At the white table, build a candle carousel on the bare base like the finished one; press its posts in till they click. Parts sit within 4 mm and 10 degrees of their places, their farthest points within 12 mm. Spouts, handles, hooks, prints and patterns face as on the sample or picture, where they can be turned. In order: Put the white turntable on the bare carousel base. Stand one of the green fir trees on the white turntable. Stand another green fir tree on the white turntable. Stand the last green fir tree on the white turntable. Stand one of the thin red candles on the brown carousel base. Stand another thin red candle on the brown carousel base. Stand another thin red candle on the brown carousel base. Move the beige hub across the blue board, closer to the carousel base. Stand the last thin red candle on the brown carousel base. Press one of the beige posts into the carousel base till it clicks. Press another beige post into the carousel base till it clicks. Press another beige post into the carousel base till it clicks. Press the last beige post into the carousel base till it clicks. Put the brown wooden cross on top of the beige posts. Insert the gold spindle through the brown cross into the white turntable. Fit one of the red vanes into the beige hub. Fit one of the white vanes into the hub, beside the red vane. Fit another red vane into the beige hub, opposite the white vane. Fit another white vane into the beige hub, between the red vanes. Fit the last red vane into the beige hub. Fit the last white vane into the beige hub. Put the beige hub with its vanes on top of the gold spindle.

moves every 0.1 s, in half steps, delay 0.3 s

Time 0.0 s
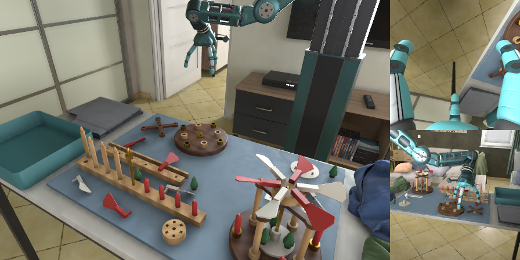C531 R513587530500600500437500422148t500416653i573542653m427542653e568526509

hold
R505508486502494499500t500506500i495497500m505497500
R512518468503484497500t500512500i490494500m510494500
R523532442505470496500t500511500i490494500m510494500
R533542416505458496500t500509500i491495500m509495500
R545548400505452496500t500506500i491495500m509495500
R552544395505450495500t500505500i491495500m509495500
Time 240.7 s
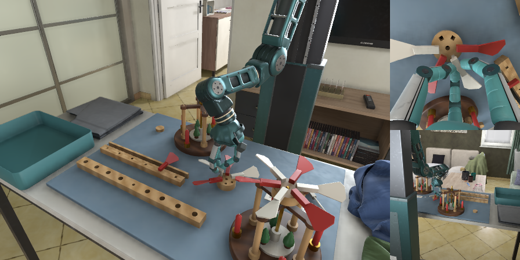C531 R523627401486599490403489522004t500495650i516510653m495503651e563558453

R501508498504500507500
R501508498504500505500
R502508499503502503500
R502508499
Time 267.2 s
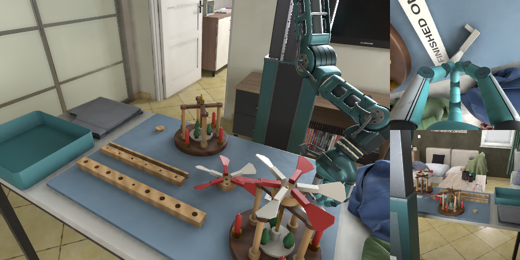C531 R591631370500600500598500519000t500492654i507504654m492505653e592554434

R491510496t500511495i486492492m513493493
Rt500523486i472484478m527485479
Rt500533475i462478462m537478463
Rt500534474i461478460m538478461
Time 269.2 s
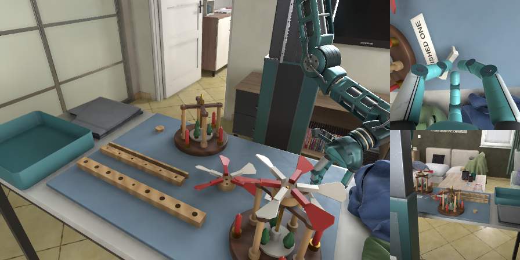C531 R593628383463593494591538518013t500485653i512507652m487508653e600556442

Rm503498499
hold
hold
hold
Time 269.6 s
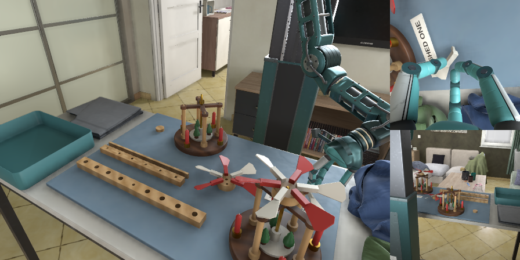C531 R593628383463593494591538518013t500472653i507504652m492504652e600556442

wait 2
R496512499499500502500
R494522500497502505500
R494524500498502507500
R494522500498500507500
R494518500
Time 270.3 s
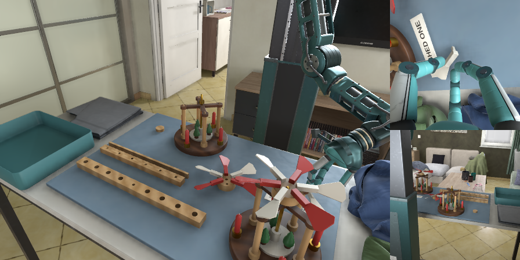C531 R592630382462592494591539517014t500471653i507504652m492504652e601555440

R494512502499500502500
R496506501
hold
hold
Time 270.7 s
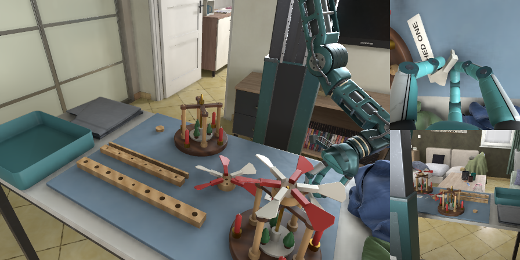C531 R591634382458591492589542516014t500471653i507504652m492504652e602553437

Rt500510500
Rt500518499
Rt500518498
Rt500520496i498499499
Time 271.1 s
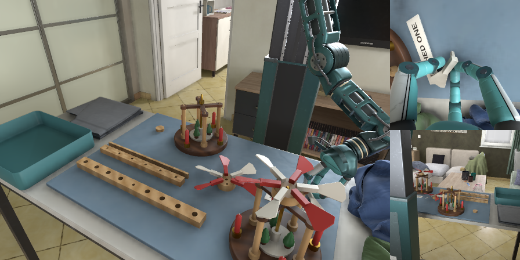C531 R591635382458590492589543516013t500473653i507504652m492504652e603553437

Rt500523492i496498497m505497497
Rt500524491i495497496m507496496
Ri493496495m509495495
Ri491495494m511494494
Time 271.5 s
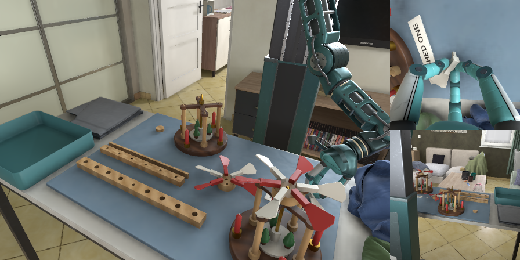C531 R590634382457590492589543516009t500480656i508504653m492505653e603553437

Ri490494493m513493492
Ri488493492m514492491
hold
hold
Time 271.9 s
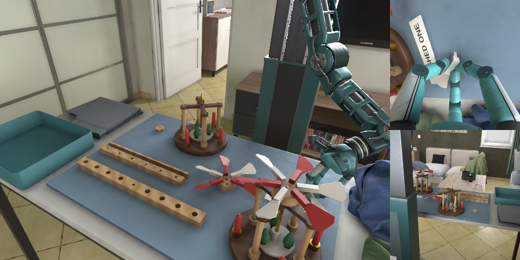C531 R590634382457590492589544516008t500480656i507504651m493504652e603553437

R502494501t500509496i502501501m503498500
R497484503501502498500t500521490i488493492m514492491
R471474506498510494500t500533481i474485479m527484478
R439470511495516489500t500542472i465480465m536479463
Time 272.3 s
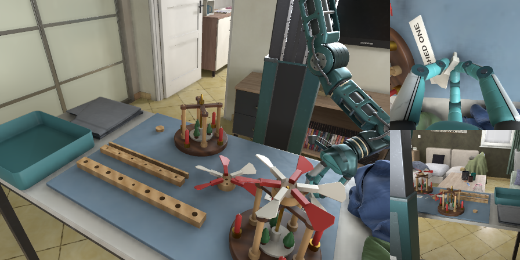C531 R590633382457590492589543516007t500481656i507504651m493504652e602554438

R407468517492520486500i466481467
R387468520489522482500t500541472
R381468520487520483500m535480465
R381468518488516485500
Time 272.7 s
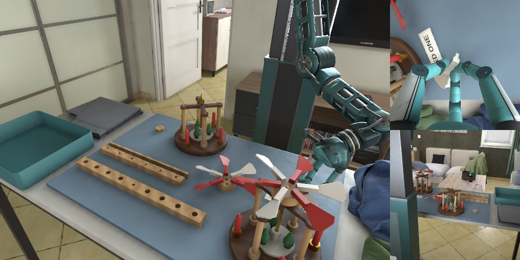C531 R579628384463593493593537506004t500481656i505503650m494503651e593559447

R380472508489508489500
R381478497487502491500
R384492486488494493500
R394508483489492491500
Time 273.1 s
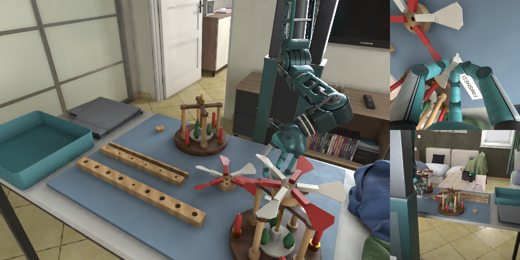C531 R554621388474596489597525492004t500481655i505503650m494503651e583562458

R418522487490494486500
R447526496491500484500
R475518499
hold
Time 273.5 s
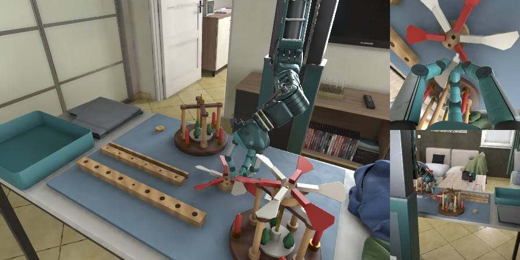C531 R533622385484597481599516494004t500481655i505503650m494503651e579561458

R502500499500500500500
R502500499
hold
hold
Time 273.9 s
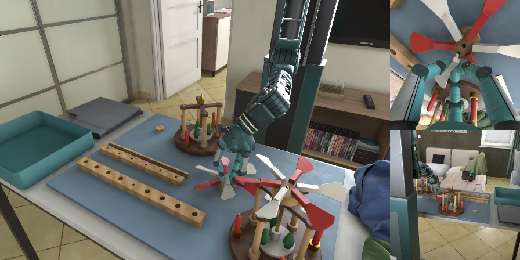C531 R530624385488597479599511493004t500481655i505503650m494503651e578561457

R500506500495494497500
R502510499492490494500
R502510501494492493500
R500506500
R500508500498498499500
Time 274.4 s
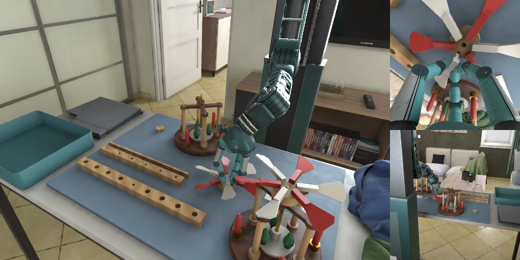C531 R530625385490597477599509496004t500481655i505503650m494503651e578562458

R500508500
R500506500
hold
hold
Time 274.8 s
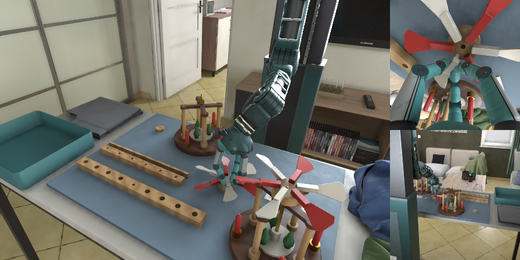C531 R530627385493596474600507498004t500481655i505503650m494503651e578562459

R501504502496500501500
R501506502492500500500
R501506504492500500500i468481469
R501506504494500500500
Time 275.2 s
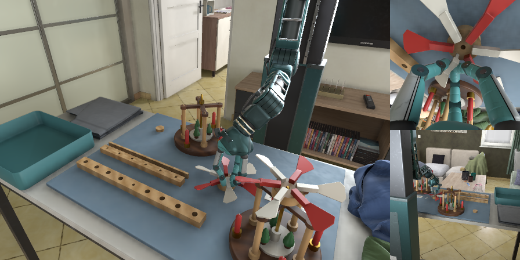C531 R530627385493596474600507498004t500481655i505503650m494503651e578562459

hold
hold
Rt500524486i484491489m519489486
Rt500491496i499500500m501500500
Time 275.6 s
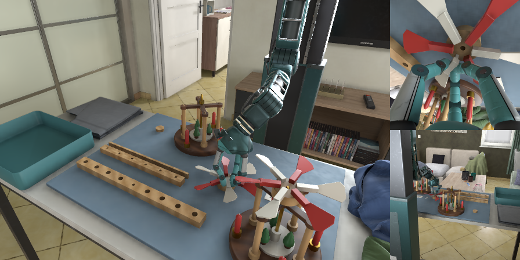C531 R530627385492595469600507498004t500481655i504503650m494503651e579562462

Rt500489496
Rt500489496
Rt500483499
Rt500492501m502499499
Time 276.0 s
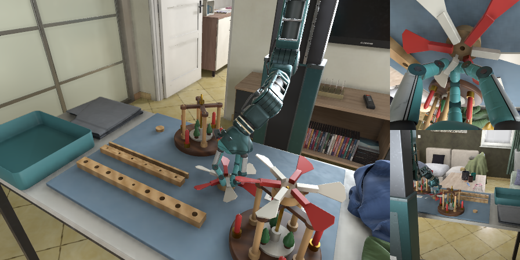C531 R530628385493595469600507498010t500475652i506503651m493504652e579562462

Rt500499502
Rt500505501
Rt500505501
Rt500503500
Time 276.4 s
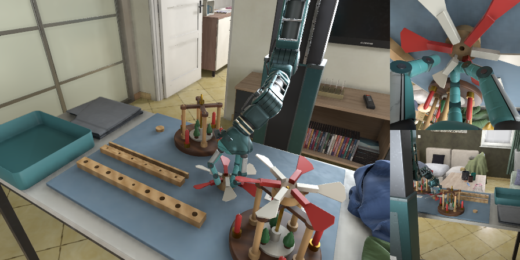C531 R530628385493595469600507498018t500463652i506503651m493504652e579562462

hold
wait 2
R500488500t500505500i499499502m504498500
R502478499
R502476499t500505500i497498501
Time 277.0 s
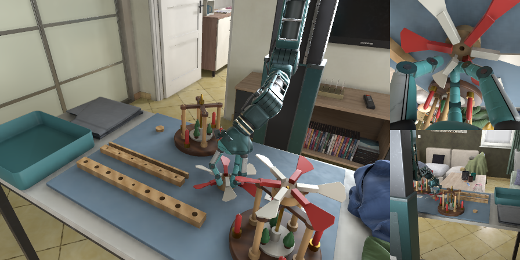C531 R530628385493595469600507498015t500468653i506503651m492504652e579562462

R500480500502500499500t500505500
R494488502512500497500t500505500
R488496503523500494500t500505500
R486500504529500492500t500505500
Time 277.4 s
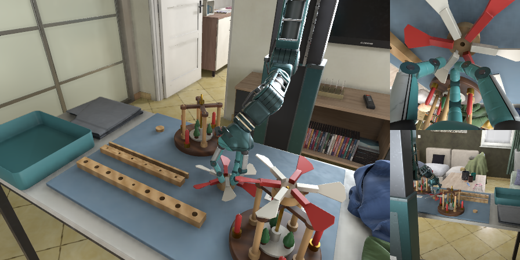C531 R530624385493595469600507498012t500474653i506504654m493504654e579562462

R488500503529500494500t500505500
R489500505529500494500t500505500
R489500505528500495500t500505500
R493500504517500495500t500505500
